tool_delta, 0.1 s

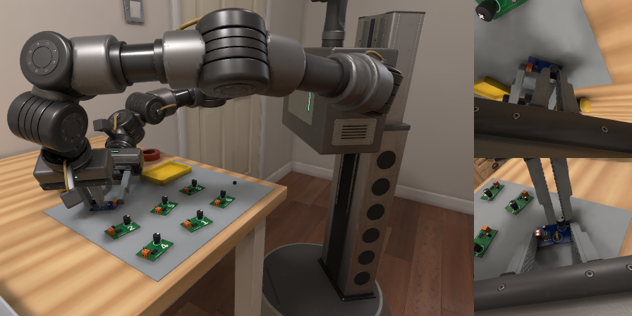R -265 292 542, 6 48 -88, -100 0 -7, 49. L -276 279 511, -7 86 50, -98 3 -18, 11. Camera 306, 0 35 94, 100 -1 0

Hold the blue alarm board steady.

R500500500500500500490 L502500503500500500489
